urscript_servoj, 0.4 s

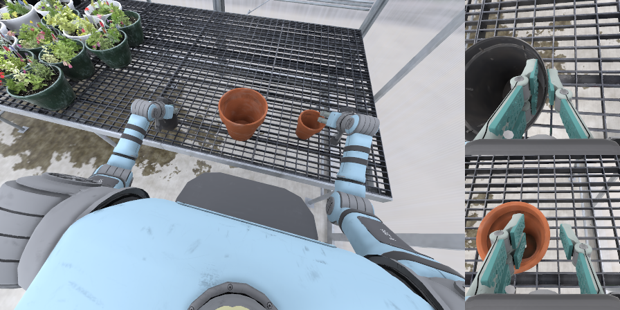R joints 29 10 82 11 -66 -1, 604 -268 154, 72 1 -69, 0 -100 -2, 45. L joints 12 33 90 25 -60 1, 511 417 112, 66 13 -74, 5 -99 -13, 11. Torso joints 372. Camera 81 16 681, 43 11 -90, 25 -97 0
servoj([0.5145, 0.1684, 1.4321, 0.1931, -1.1462, -0.0154]) # right
rq_move(160) # right
servoj([0.2130, 0.5760, 1.5642, 0.4285, -1.0481, 0.0220]) # left
rq_move(232) # left
set_torso([0.372])

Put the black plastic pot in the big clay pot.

servoj([0.5138, 0.1689, 1.4335, 0.1937, -1.1466, -0.0152]) # right
servoj([0.2194, 0.5930, 1.5982, 0.4378, -1.0848, 0.0372]) # left
rq_move(255) # left
